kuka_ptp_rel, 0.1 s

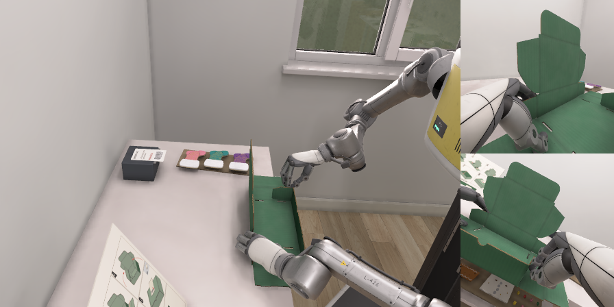R joints 15 43 -63 128 -21 -72 83, 490 -137 862, 31 14 -94, 95 -1 31, 0, tips 17 44 133, 25 54 135, 6 54 134, -11 55 132. L joints 20 42 -43 101 72 -21 15, 600 107 828, 0 -72 -69, -90 30 -31, 61, tips 13 -14 130, 25 -92 136, 6 -92 135, -11 -92 131. Torso joints 774. Base. Camera 721 858 1598, -2 -85 -53, -100 -1 6

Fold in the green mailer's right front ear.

R: PTP_REL {A1 2.56, A2 -2.73, A3 -0.04, A4 -0.12, A5 4.98, A6 -4.98, A7 -1.41}
L: PTP_REL {A1 -0.04, A2 -0.03, A3 0.01, A4 0.01, A5 -0.08, A6 0.00, A7 0.01}
L: GRIP(71.4)
